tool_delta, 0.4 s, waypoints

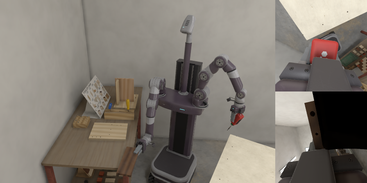R -15 1137 1219, -47 1 -88, 0 100 1, 22. L 743 939 1376, 0 100 -1, -94 0 -35, 46. Base. Camera 1908, 0 45 89, 100 0 0

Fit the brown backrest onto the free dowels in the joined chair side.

R500456500501500500478 L500500499500501501490 B500500500
